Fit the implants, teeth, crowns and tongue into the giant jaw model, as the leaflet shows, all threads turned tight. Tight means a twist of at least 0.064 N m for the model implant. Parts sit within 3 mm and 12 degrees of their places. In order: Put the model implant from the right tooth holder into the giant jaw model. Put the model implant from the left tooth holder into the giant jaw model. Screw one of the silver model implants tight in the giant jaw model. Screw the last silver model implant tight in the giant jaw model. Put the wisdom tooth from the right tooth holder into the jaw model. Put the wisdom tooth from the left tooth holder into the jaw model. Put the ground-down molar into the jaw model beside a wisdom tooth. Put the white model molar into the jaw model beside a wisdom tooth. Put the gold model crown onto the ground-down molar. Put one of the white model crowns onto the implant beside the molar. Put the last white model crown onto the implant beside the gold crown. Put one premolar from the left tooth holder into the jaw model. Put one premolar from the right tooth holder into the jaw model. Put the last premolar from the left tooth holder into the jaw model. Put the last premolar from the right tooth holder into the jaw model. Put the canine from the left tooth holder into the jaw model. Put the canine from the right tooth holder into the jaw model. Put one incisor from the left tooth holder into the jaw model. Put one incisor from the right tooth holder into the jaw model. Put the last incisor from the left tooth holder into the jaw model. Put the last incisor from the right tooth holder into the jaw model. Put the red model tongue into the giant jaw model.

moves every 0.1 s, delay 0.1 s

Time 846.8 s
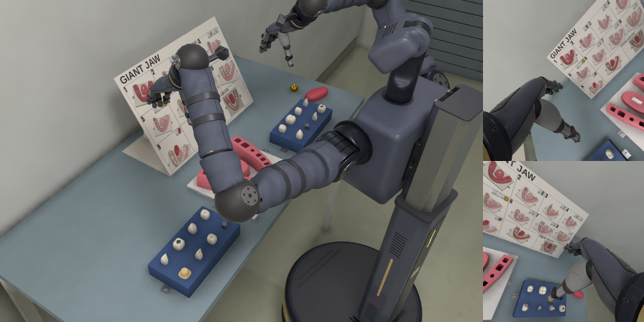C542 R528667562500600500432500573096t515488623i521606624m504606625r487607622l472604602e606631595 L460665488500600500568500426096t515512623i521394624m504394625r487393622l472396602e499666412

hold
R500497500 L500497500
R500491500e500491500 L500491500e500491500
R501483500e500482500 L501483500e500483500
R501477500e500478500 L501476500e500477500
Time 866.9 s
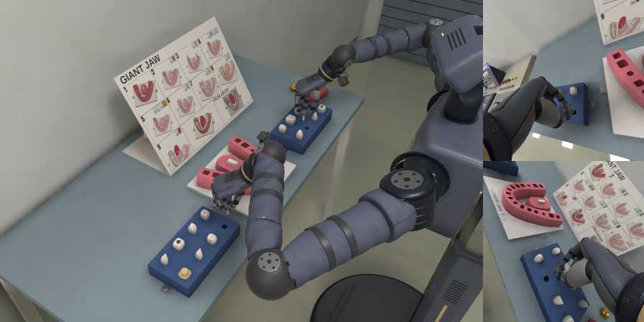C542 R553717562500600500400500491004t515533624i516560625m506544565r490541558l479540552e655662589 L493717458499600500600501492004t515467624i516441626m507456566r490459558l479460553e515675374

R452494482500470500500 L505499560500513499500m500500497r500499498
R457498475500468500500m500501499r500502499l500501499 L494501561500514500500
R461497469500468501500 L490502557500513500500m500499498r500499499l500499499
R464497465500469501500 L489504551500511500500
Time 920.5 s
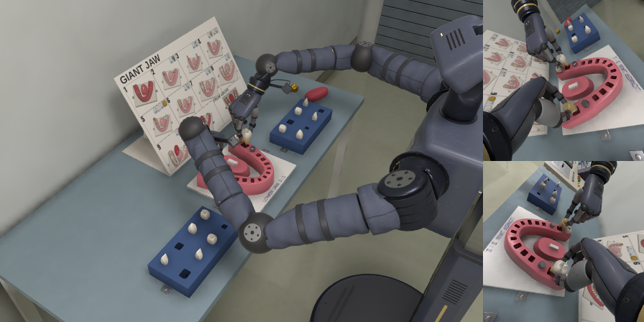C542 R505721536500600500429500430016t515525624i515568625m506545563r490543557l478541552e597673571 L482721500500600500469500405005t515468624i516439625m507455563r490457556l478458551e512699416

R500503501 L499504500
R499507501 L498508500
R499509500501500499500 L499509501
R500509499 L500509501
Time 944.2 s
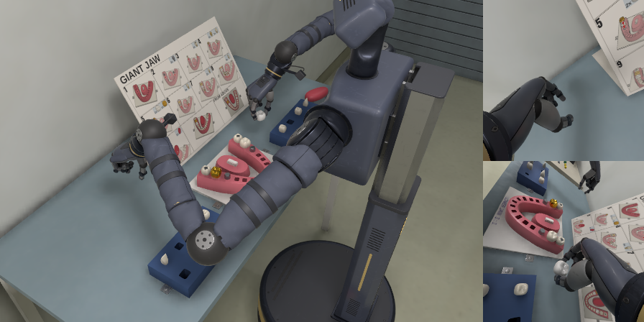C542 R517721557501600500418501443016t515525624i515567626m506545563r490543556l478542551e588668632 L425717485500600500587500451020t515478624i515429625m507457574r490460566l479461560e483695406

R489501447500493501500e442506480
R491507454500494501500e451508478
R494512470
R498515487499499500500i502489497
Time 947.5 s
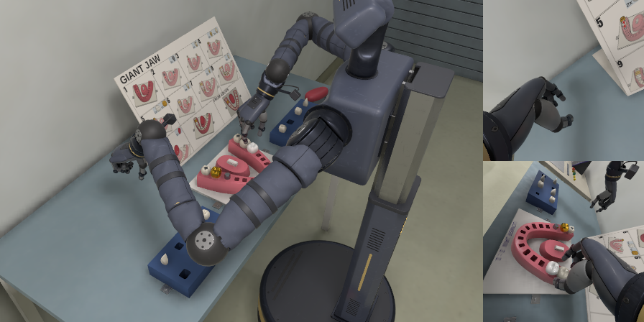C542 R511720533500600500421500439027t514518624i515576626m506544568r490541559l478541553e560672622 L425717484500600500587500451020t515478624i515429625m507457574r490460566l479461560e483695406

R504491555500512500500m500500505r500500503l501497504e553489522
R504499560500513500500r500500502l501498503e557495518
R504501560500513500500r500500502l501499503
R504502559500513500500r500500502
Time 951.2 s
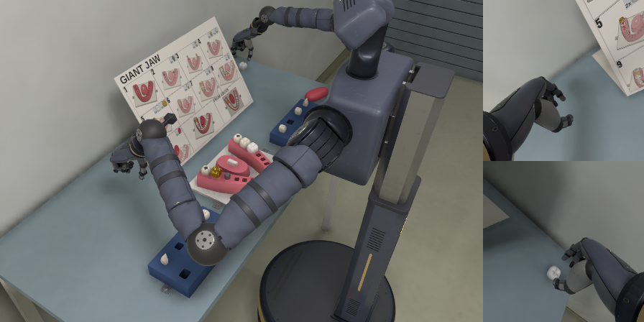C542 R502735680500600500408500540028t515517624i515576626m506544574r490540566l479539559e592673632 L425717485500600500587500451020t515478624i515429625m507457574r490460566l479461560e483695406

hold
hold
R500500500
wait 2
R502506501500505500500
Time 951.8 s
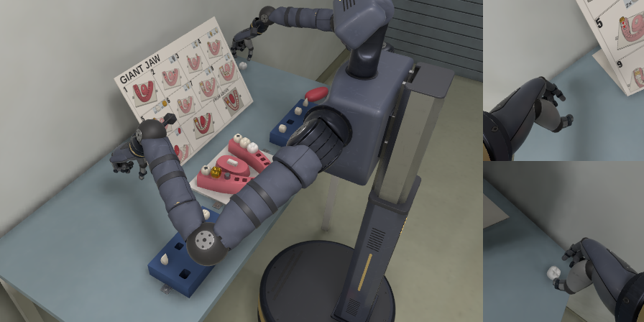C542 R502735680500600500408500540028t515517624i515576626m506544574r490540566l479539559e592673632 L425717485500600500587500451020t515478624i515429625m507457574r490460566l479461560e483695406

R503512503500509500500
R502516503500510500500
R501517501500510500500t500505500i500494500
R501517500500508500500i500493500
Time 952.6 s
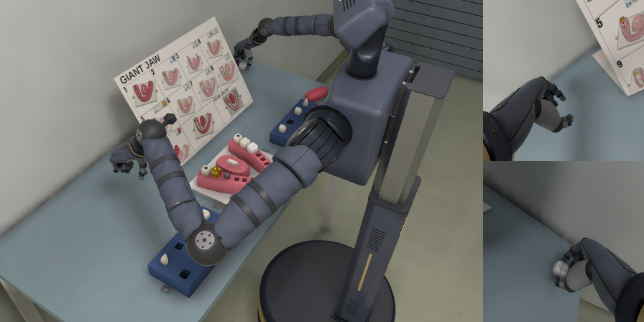C542 R503745681500600499418501557018t515523624i515568626m506544574r490540566l479539559e591676632 L425717485500600500587500451020t515478624i515429625m507457574r490460566l479461560e483695406

R501500500t501506499i501492498r500500499
Rt501513497i502487496m500500497r500500497l500501498
Rt502519495i503483494l501500497
R500498500m500500497r500500497l501500497
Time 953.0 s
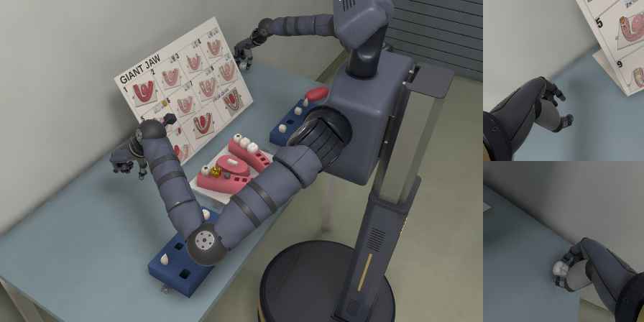C542 R503745681500600500418501558016t515523625i515565626m506544573r490540565l479539559e591676632 L425717484500600500587500451020t515478624i515429625m507457574r490460566l479461560e483695406

R500486500t502520495i503481494m500500497r500500497l501500498
R500472499t501519495m500500497r500500497l500500498
R502459494500498500500m500500497r500500497l500500498
R504453485500495500500e517478503
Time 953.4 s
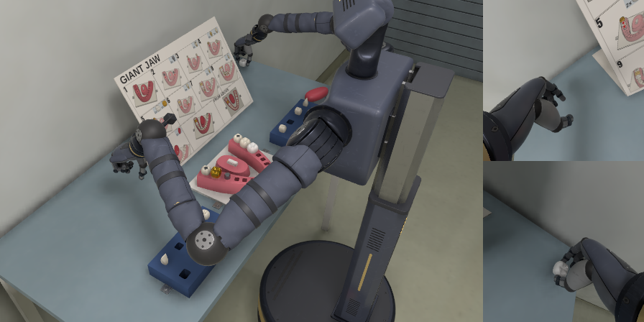C542 R503739681500600500418500558015t515524624i515565626m507544569r490540561l479539555e593674632 L425717485500600500587500451020t515478624i515429625m507457574r490460566l479461560e483695406

R510464467500490500500m500500497r500501497l500501498e528481502
R516481449500485500500e537491500
R518493441500483500500m500500497l500501498
R518497439499482500500r499501499
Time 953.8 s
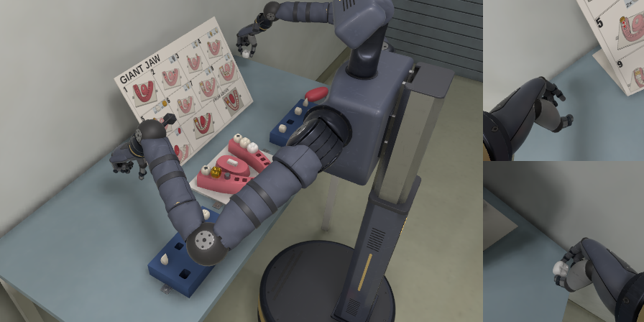C542 R507724667500600501411500545015t515524624i515565626m507544565r490540558l479540553e605667633 L425717484500600500587500451020t515478624i515429625m507457574r490460566l479461560e483695406

R517499438499481499500
R516500437499481499500
R512500436499481500500m500501499r500501499l500501499
R508500436499481500500
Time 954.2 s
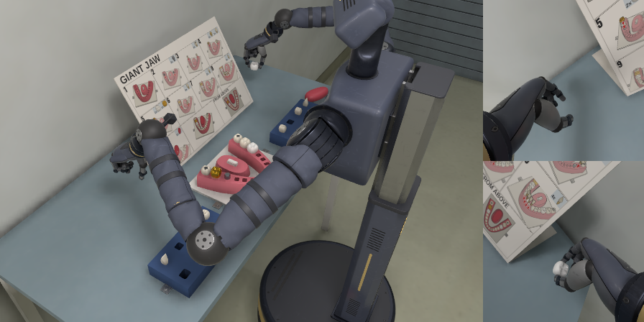C542 R514723640500600501402500519015t515524624i515565626m507544564r490541557l478541552e618666631 L425717485500600500587500451020t515478624i515429625m507457574r490460566l479461560e483695406

R502500436499481499500
R497500436499480499500
R492500436499480500500e478500504
R489500437499481500500e470498505
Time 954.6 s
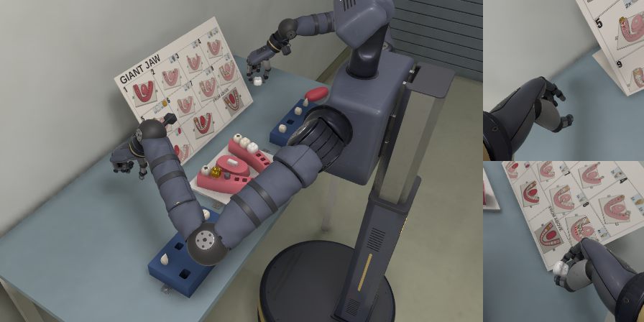C542 R516723612500600501401500490016t515524624i515565626m507545563r490542556l478542551e618667631 L425717485500600500587500451020t515478624i515429625m507457574r490460566l479461560e483695406

R487499437499481500500
R487499437499481500500
R487499438499481500500
R486499439499481500500e449501497
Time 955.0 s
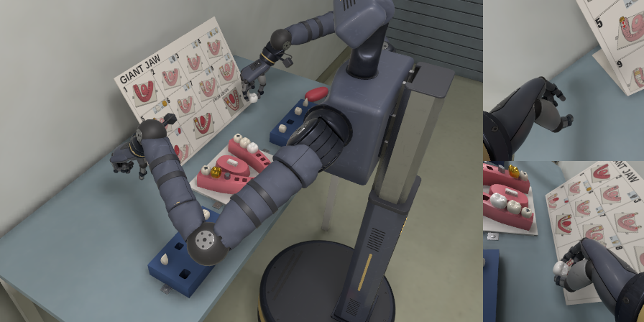C542 R510722584500600500408500461016t515524624i515565626m507545563r490542556l478542551e602667633 L425717484500600500587500451020t515478624i515429625m507457574r490460566l479461560e483695406

R487500438499481500500
R487499438500481500500
R487499438500481500500
R486499439499482500500e443501478
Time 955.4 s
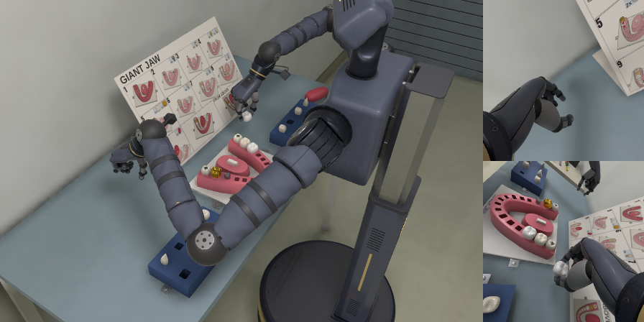C542 R504722556500600500423500436016t515524624i515565626m507545563r490542556l478542551e578668630 L425717485500600500587500451020t515478624i515429625m507457574r490460566l479461560e483695406

R486499439499482500500
R487499438500481501500
R487499438500481501500
R487499439499482500500
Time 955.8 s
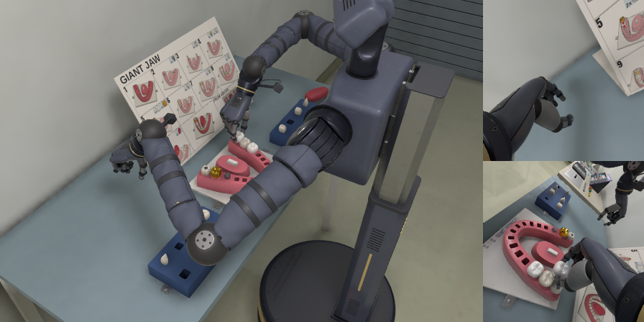C542 R498722529501600500445501417016t515524624i515565626m507545563r490542556l478542551e552669617 L425717485500600500587500451020t515478624i515429625m507457574r490460566l479461560e483695406

R488501442499483500500e458503456
R489504448499484501500
R492508464500489501500
R496511481500494500500
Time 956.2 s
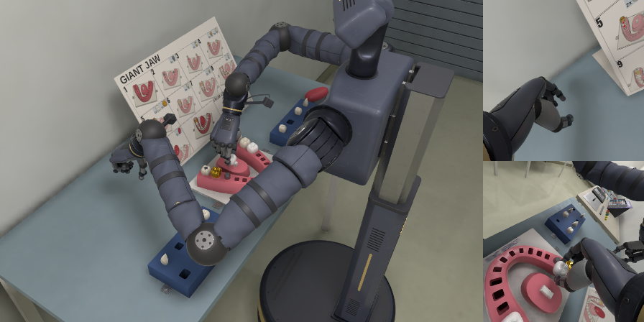C542 R493723503501600500469500405016t515524624i515565626m507545563r490542556l478542551e533671598 L425717484500600500587500451020t515478624i515429625m507457574r490460566l479461560e483695406

R499508493
R500502499499499501500
hold
hold
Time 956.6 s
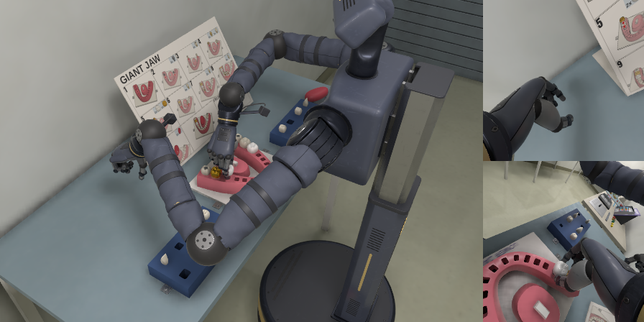C542 R492726498500600500475500403016t515524624i515565626m507545563r490542556l478542551e530674593 L425717485500600500587500451020t515478624i515429625m507457574r490460566l479461560e483695406

hold
hold
hold
R499504500
R498508499500499500500
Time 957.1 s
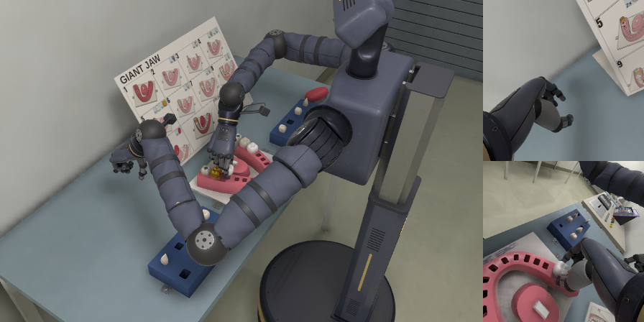C542 R491726498500600500475500403016t515524624i515565626m507545563r490542556l478542551e530674593 L425717484500600500587500451020t515478624i515429625m507457574r490460566l479461560e483695406

R499509499
R499508500
R500507500
R500507500
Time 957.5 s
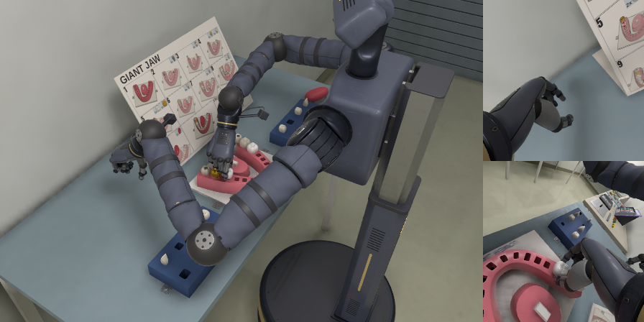C542 R491729498500600500475500403016t515524624i515565626m507545563r490542556l478542551e530677592 L425717484500600500587500451020t515478624i515429625m507457574r490460566l479461560e483695406

hold
hold
R501500500
hold
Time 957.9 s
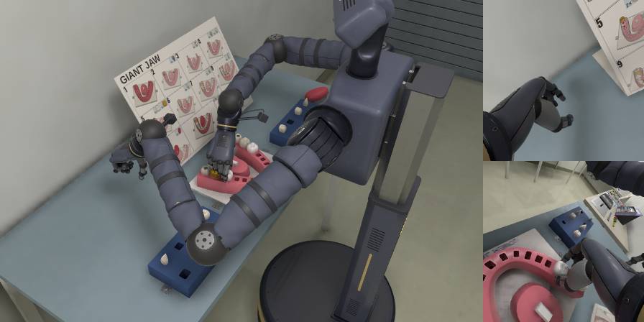C542 R491731498500600500475500403016t515524624i515565626m507545563r490542556l478542551e530678592 L425717484500600500587500451020t515478624i515429625m507457574r490460566l479461560e483695406

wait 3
Rt501510498i502490498
Rt500499500i500499500
R500500500500499500500t500498500i500501500
R500498500t500497500i500502500
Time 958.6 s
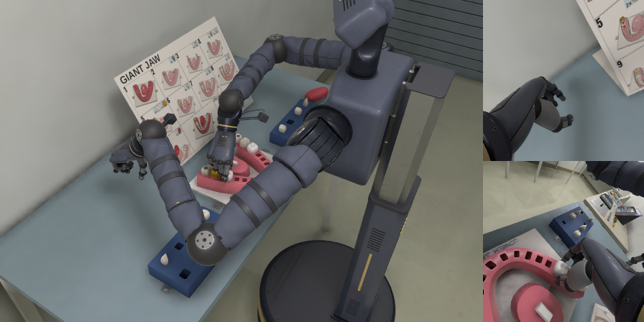C542 R491731498500600500475500403017t515524624i515566626m507545563r490542556l478542551e530678592 L425717484500600500587500451020t515478624i515429625m507457574r490460566l479461560e483695406

R500487500500500500500t500497500i500504500
R501476504500503500500t500501500i500499500e500481505
R505473522501511500500t500499500i500504500m500499502r500499502l500499501e511476522
R510475541500520500500t500501500i500504499m500499506r500499504l500499504
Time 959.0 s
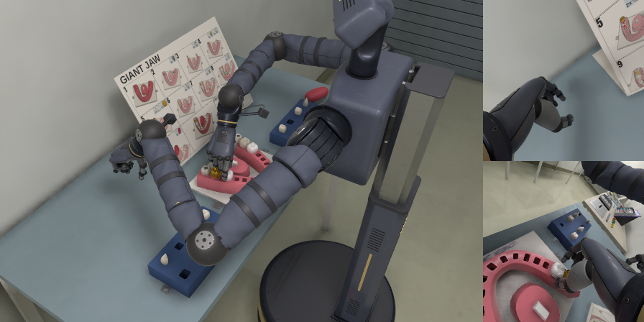C542 R491726498500600500474500403021t514521625i515569626m507545563r490542556l478542551e530674593 L425717484500600500587500451020t515478624i515429625m507457574r490460566l479461560e483695406

R514483554500525500500i500503499l501498506
R515492559500528500500m500500506r500499506
R515496560500529500500m500500506l500500503
R515497560500529499500r500500504l500500502
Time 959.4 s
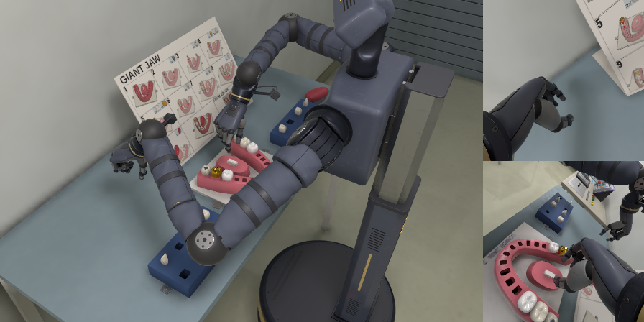C542 R496718520499600500442500419021t515521625i515572625m507544569r490541561l479539556e545667612 L425717485500600500587500451020t515478624i515429625m507457574r490460566l479461560e483695406

R515497560500529499500r500500502l500500502e552494532
R515498561501529499500r500500502
R515498561501529499500
R514497560501529500500l501500501
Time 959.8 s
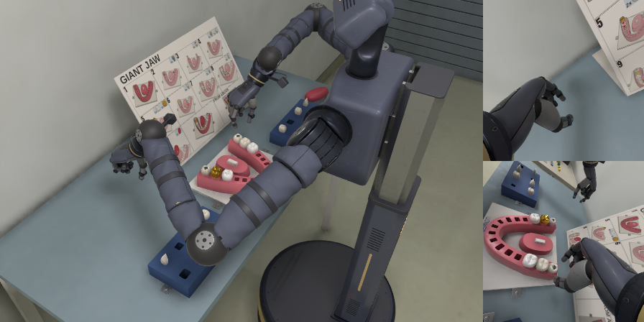C542 R503717547500600500412500452021t515521625i515572625m507544574r490540565l478539559e568665627 L425717484500600500587500451020t515478624i515429625m507457574r490460566l479461560e483695406

R514497560501529500500
R514498560500528499500e549496509
R514498557500527499500
R513498552501525500500
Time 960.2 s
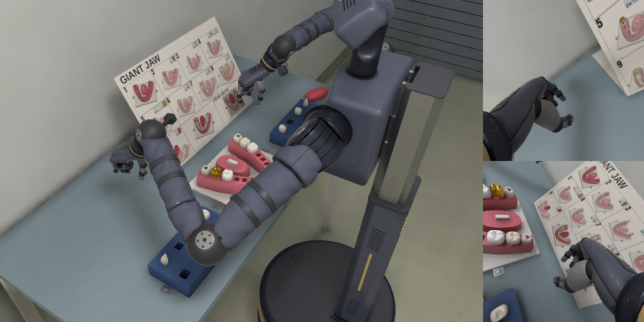C542 R510716574500600499400500495021t515521625i515572625m507544574r490540566l479539560e592665633 L425717484500600500587500451020t515478624i515429625m507457574r490460566l479461560e483695406

R510499539501519499500
R505499526501512499500
R502499513501506500500
hold
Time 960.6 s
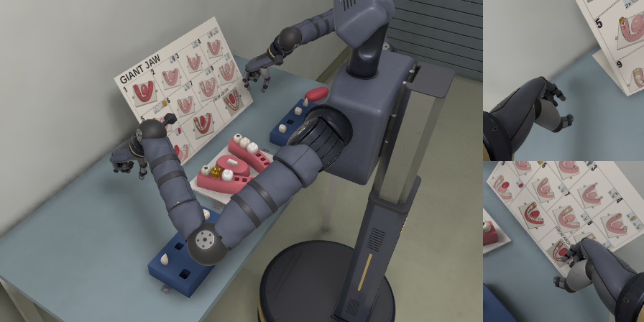C542 R514715591500600500403500524021t515521625i515572625m507544574r490540566l479539560e604665633 L425717485500600500587500451020t515478624i515429625m507457574r490460566l479461560e483695406

hold
hold
hold
B499500500
B493500499
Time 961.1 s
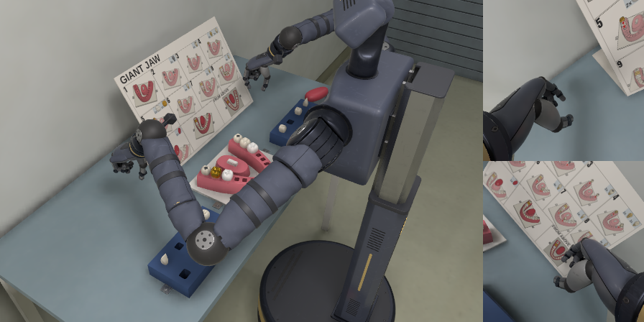C542 R514715592500600500403500526021t515521625i515572625m507544574r490540566l479539560e605665633 L425717484500600500587500451020t515478624i515429625m507457574r490460566l479461560e483695406

B482500497
B469500495
B457500493
B448501491
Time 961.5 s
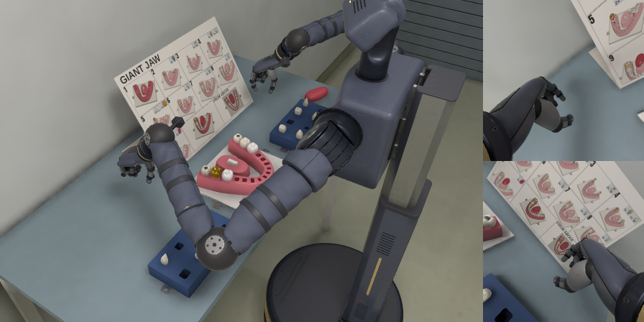C542 R523715588500600500403500526021t515521625i515572625m507544574r490540566l479539560e612665629 L433718480500600500587500451020t515478624i515429625m507457574r490460566l479461560e490695402

B442501490
B439501492
B439501494
B442501493
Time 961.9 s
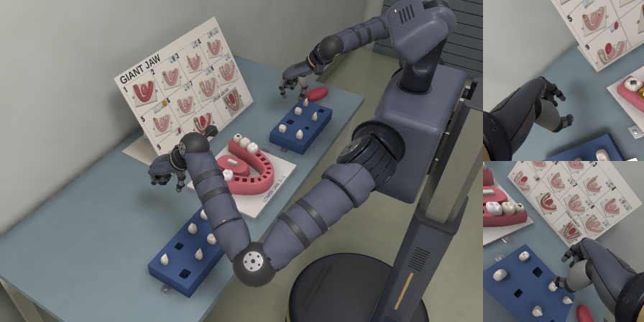C542 R548715576500600500404500529021t515521625i515572625m507544574r490540566l479539560e637665616 L456717471500600500586500448020t515478624i515429625m507457574r490460566l479461560e509695392

B448500494
B456500496
B467500496
B480500497
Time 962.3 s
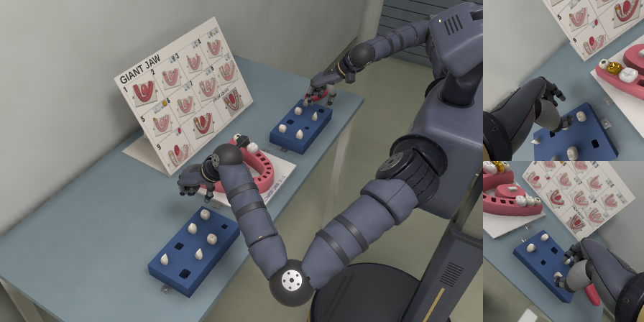C542 R569714566500600501405499530021t515521625i515572625m507544574r490540566l479539560e659665603 L474717462500600500585501447020t515478624i515429625m507457574r490460566l479461560e527695381

B492500499
hold
hold
hold
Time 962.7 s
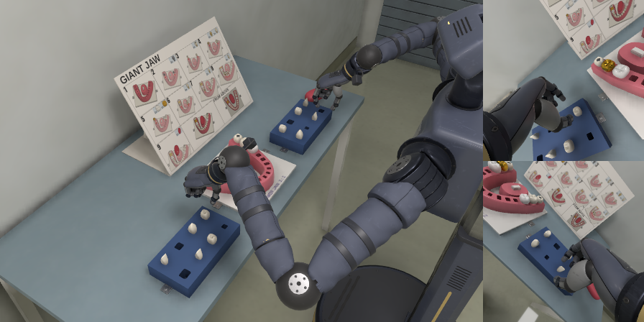C542 R572715565500600500405500531021t515521625i515572625m507544574r490540566l479539560e665665600 L477717462500600500584500446020t515478624i515429625m507457574r490460566l479461560e531695379

hold
hold
hold
L499502500
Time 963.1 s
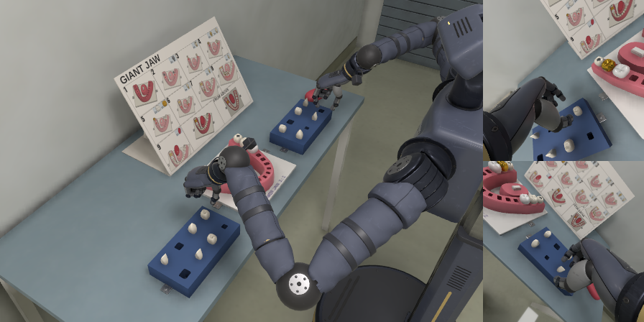C542 R572715564500600500405500531021t515521625i515572625m507544574r490540566l479539560e664665600 L477717461500600500585500447020t515478624i515429625m507457574r490460566l479461560e531695379

L499513500
L499524500
L500528500
L499527500t500497500i500503500
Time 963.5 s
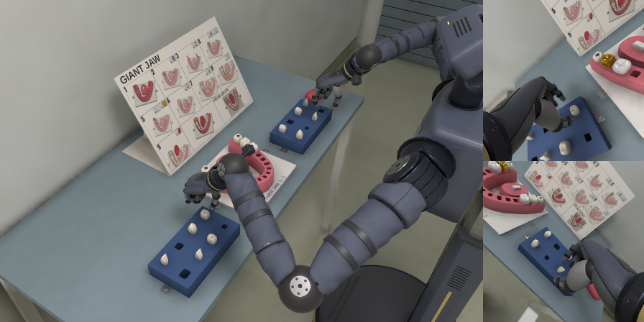C542 R572715564500600500405500530021t515521625i515572625m507544574r490540566l479539560e664665600 L476724461500600500585500447020t515478624i515429625m507457574r490460566l479461560e532696379

L500524500t500496500i500504500
L500519500i500504500
L500510500t500497500i500504500
L500503500t500497500i500504500
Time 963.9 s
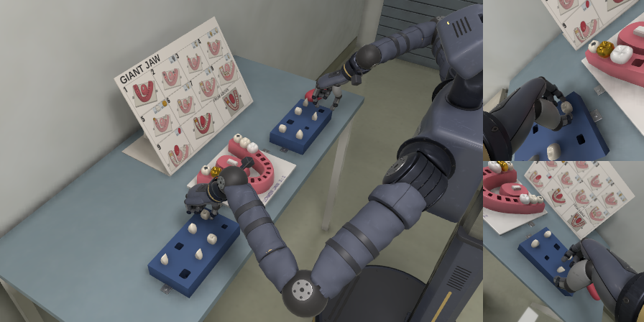C542 R572715564500600500405500530021t515521625i515572625m507544574r490540566l479539560e664665600 L476734461500600500585500447014t515474624i515432625m507457574r490460566l479461560e534700378

Li500504500
Lt500500501i500499500
Lt500496499i501505498m500500499l500500499
Lt501489497i502512497m500500497r500500497l501500497
R498500500 L500498500t501484495i502516495
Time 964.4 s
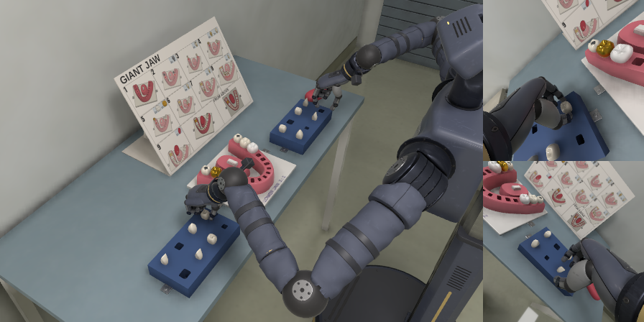C542 R572715564500600500405500530021t515521625i515572625m507544574r490540566l479539560e664665600 L476734461500600500585500447012t515473624i515435625m507457574r490460566l478461559e534700378

R488503498500502500500 L500488500m500500497r500500497l501499497
R475506496500505500500 L501476500t501484495i502515495m500500497r500500497l501499497
R459509493500508500500 L502464502500503500500m500500497r500500497
R448511491500511500500 L506458505500507499500t501485496m500500497r500500497l500500498
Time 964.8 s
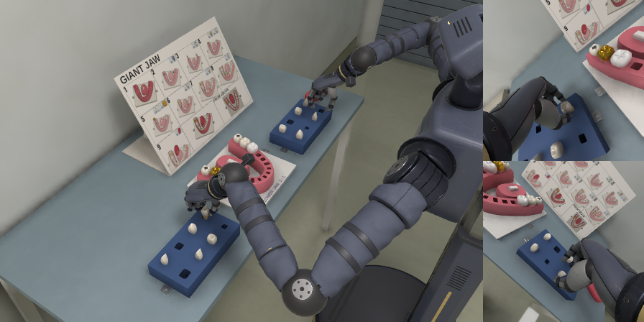C542 R566716563500600500406500534021t515521625i515572625m507544574r490540566l479539560e657665600 L477728461500600500585500447010t515471624i515436625m507456570r490460562l479460555e533698378

R446512491500511500500 L516469511500516499500t501487496i502514496m500500497r500500497l500500498
R450512492500510500500e444506486 L526487518500525500500t500492498i501509498m500500497l500500498
R463511494500508501500e459503487 L530498522500529500500t501490497i502510497m500500497r500499498l500499498
R477508496500505501500 L528502524500529500500t501488497i502512497m500500497
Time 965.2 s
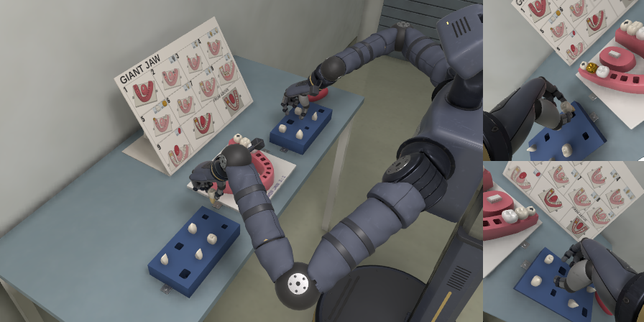C542 R543721560501600500412501548021t515521625i515572625m507544574r490540566l479539560e630669596 L483716466500600500570500428010t515472624i515436625m507456566r491460558l479460553e531695380

R490505498 L524504526500529500500t501486496i502514496m500499498
R497501500 L520504530500529499500t501484495i502515495r499499499l500499499
L514504533501529499500
L510505534501529500500r499499499
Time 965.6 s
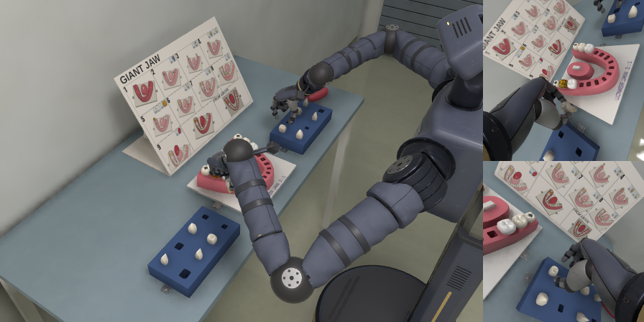C542 R537724559501600500415501552021t515521625i515572625m507544574r490540566l479539560e624669594 L494717478500600500531500405010t515472624i515437625m507456563r490459557l479459551e528698387

L507505533500527500500t501486496i502513496r500498499
L505504529500524500500t502484496i503515495
L504504522500518500500
L503505514501511500500i502515495
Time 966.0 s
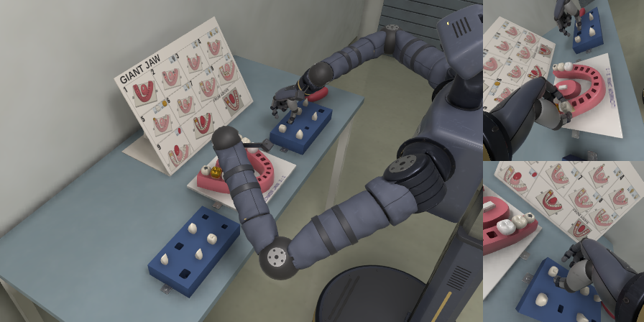C542 R537724559500600500415500552021t515521625i515572625m507544574r490540566l479539560e624669594 L497720492500600500491500400010t515472624i515437625m507455563r490457556l478458551e523701402

L502503506501505500500
L500501501t501489497i501510497
Lt500494499i501506499
hold
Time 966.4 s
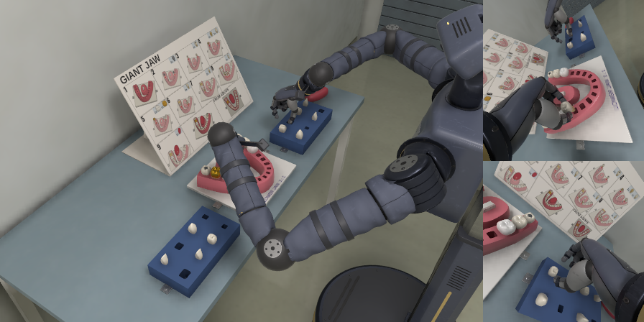C542 R537724559500600500415500552021t515521625i515572625m507544574r490540566l479539560e624669594 L498721496500600500480500402010t516472624i515437625m507455563r490457556l478458551e522702407

Lr500500501l500500501
hold
hold
R500508501500501500500 L500503501
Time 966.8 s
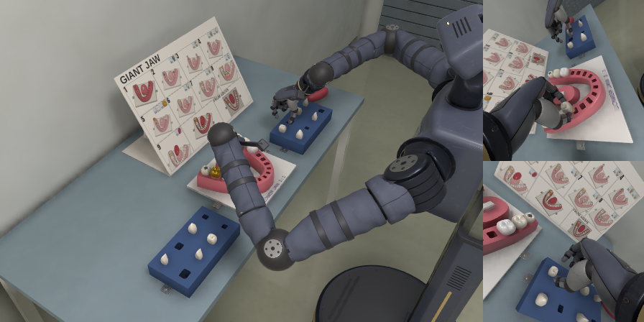C542 R537724559500600500415500552021t515521625i515572625m507544574r490540566l479539560e624669594 L498721496500600500480500402011t515472624i515436625m507455563r490457557l478458551e522702407

R501515502 L499507502
R501518501 L499510502
R500517501t501505500i500497500 L500510501
R500515500i500496500 L500511500
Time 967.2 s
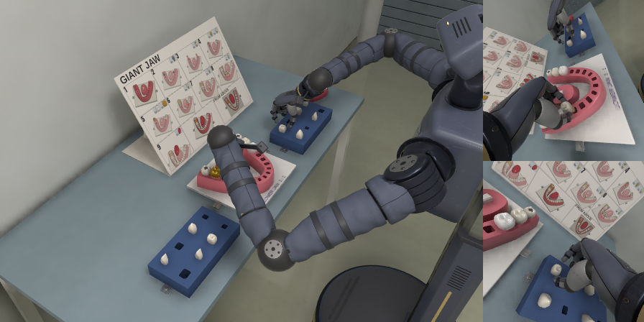C542 R537730559500600500415501553021t515522625i515572625m507544574r490540566l479539560e624672594 L498724497500600500480500402011t515472624i515436625m507455563r490457557l478458552e522703407

R500512499t500505500i500496500 L500513499
R500507499t500505500i500496500 L500513499
Rt500505500i500496500 L500512500t501495499i501505499
Rt500505500i500496500 L500507500t500498500i500502500
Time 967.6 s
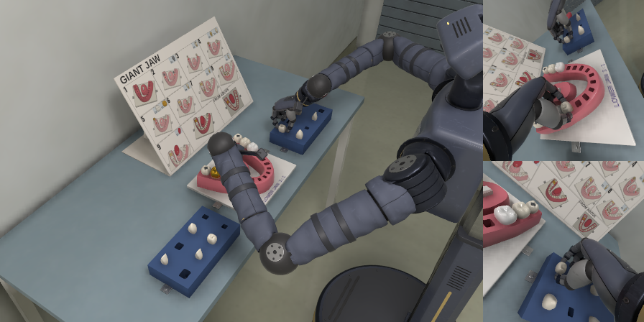C542 R537734559500600500415501553012t515528625i515567625m507544574r490540566l479539560e624675593 L498730497500600500480500402011t515472624i515436625m507455563r490457557l478458552e524705407

Rt500503499i500497499 Lt500501500i500499500
Rt500509497i501491497m500500499r500500498l500500498 Lt500502500i500498500
Rt501515495i502485495m500500497r500500497 Lt500504500i500497500
Rt502517494i503484495r500500497l500500497 Lt500504500i500496500
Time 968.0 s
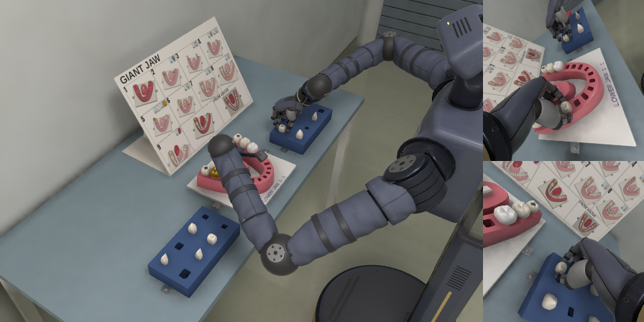C542 R537734559500600500415500553010t515529624i515565625m507544573r490540565l479539558e624675593 L498731497500600500480500402014t515474625i515434626m507455563r490457557l478458552e524706406

Rt502517495m500500497r500500497 Lt500504500i500495500m500501505r500500503l501502503
Rm500500497r500500497l501501498 Lm500500506r500502506l500501503
Rm500500497r500500497l501501498 Lt500501500m499500506r500501504l500501505
R500498500m500500497r500500497l500501498 L500498500m499500506
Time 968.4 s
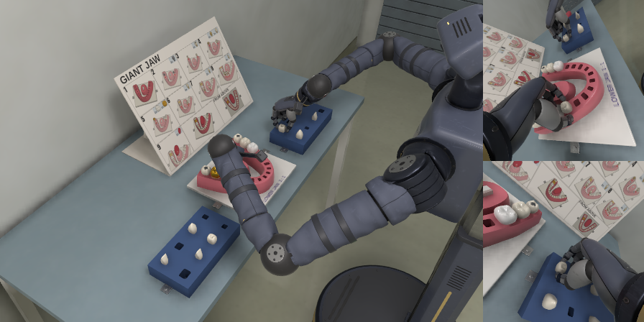C542 R537734559500600500415501553009t515530624i516565625m507544569r490540561l479540556e624675593 L498731497500600500480500402021t515478625i515429626m507456568r490458561l478460554e524706406

R500488500 L500487500r500500502
R500476500t502516495m500500497r500501497l500500498 L500476497500498500500m500500503l500500502
R500462497501498500500e501479503 L495474481499488500500m500500502r500500502
R501456491501493500500m500500497l500501498e500474502 L490478464499478500500r500500502l501500501
